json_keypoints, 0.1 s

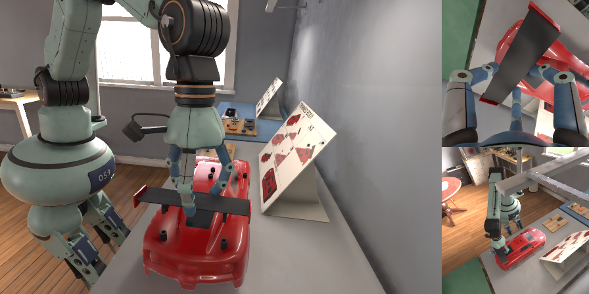R 487 -348 212, 3 -9 -100, 0 100 -9, 55, tips 0 -40 147, 27 20 146, -27 19 146. Base. Camera 559 -661 432, -10 92 -38, 99 13 4
{"arm": {"points": [483.6, -337.7, 331.3, 486.5, -385.3, 214.9, 486.8, -310.7, 208.5], "thumb": [0.0, -40.2, 146.8], "index": [27.4, 19.7, 145.6], "middle": [-26.5, 18.6, 145.6]}, "base": [0.0, 0.0, 0.000]}

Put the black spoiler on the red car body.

{"arm": {"points": [481.9, -356.6, 325.5, 487.3, -395.9, 208.3, 487.1, -335.9, 203.6], "thumb": [0.0, -28.3, 143.9], "index": [21.8, 13.1, 143.6], "middle": [-21.7, 12.5, 143.6]}}
